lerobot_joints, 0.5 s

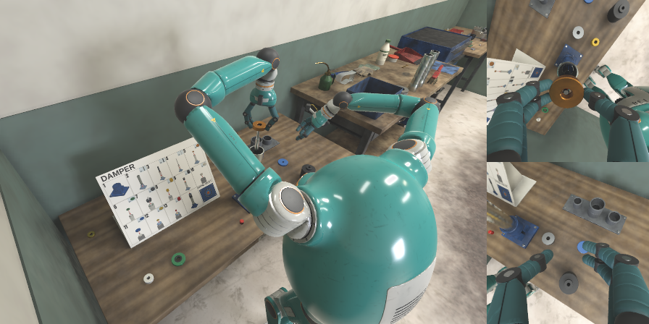R joints 72 85 -56 121 -92 53 -80, 488 -207 248, 39 41 -82, 71 -70 -1, 44, tips 0 -31 146, 12 30 147, -12 30 147. L joints 123 51 -75 96 -64 97 -63, 424 59 403, 1 1 -100, -73 -68 -1, 42, tips 0 29 145, 12 -30 146, -12 -30 146. Torso joints 464. Base. Camera -243 507 921, 65 -38 -66, -47 -88 5
{"right_j1.pos": 72.2, "right_j2.pos": 85.3, "right_j3.pos": -56.0, "right_j4.pos": 120.8, "right_j5.pos": -91.5, "right_j6.pos": 52.5, "right_j7.pos": -79.8, "right_grip.pos": 35, "right_thumb_x.pos": 0.0, "right_thumb_y.pos": -31.3, "right_thumb_z.pos": 145.6, "right_index_x.pos": 11.5, "right_index_y.pos": 30.2, "right_index_z.pos": 146.9, "right_middle_x.pos": -11.5, "right_middle_y.pos": 30.2, "right_middle_z.pos": 146.7, "left_j1.pos": 123.3, "left_j2.pos": 50.9, "left_j3.pos": -75.4, "left_j4.pos": 96.4, "left_j5.pos": -64.2, "left_j6.pos": 97.1, "left_j7.pos": -62.8, "left_grip.pos": 34, "left_thumb_x.pos": 0.0, "left_thumb_y.pos": 29.4, "left_thumb_z.pos": 144.7, "left_index_x.pos": 11.5, "left_index_y.pos": -30.3, "left_index_z.pos": 146.4, "left_middle_x.pos": -11.5, "left_middle_y.pos": -29.8, "left_middle_z.pos": 145.9, "t1.pos": 464.2, "forward.pos": 0.0, "left.pos": 0.0, "turn_left.pos": 0.0}

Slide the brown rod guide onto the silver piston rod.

{"right_j1.pos": 72.2, "right_j2.pos": 85.3, "right_j3.pos": -56.0, "right_j4.pos": 120.8, "right_j5.pos": -91.6, "right_j6.pos": 52.5, "right_j7.pos": -79.8, "right_grip.pos": 35, "right_thumb_x.pos": 0.0, "right_thumb_y.pos": -31.4, "right_thumb_z.pos": 145.5, "right_index_x.pos": 11.5, "right_index_y.pos": 30.9, "right_index_z.pos": 146.7, "right_middle_x.pos": -11.5, "right_middle_y.pos": 30.8, "right_middle_z.pos": 146.6, "left_j1.pos": 119.0, "left_j2.pos": 51.1, "left_j3.pos": -76.8, "left_j4.pos": 101.1, "left_j5.pos": -68.0, "left_j6.pos": 92.7, "left_j7.pos": -60.8, "left_grip.pos": 22, "left_thumb_x.pos": 0.0, "left_thumb_y.pos": 8.8, "left_thumb_z.pos": 138.4, "left_index_x.pos": 11.5, "left_index_y.pos": -11.9, "left_index_z.pos": 142.1, "left_middle_x.pos": -11.5, "left_middle_y.pos": -13.5, "left_middle_z.pos": 142.0, "t1.pos": 464.2, "forward.pos": 0.0, "left.pos": 0.0, "turn_left.pos": 0.0}
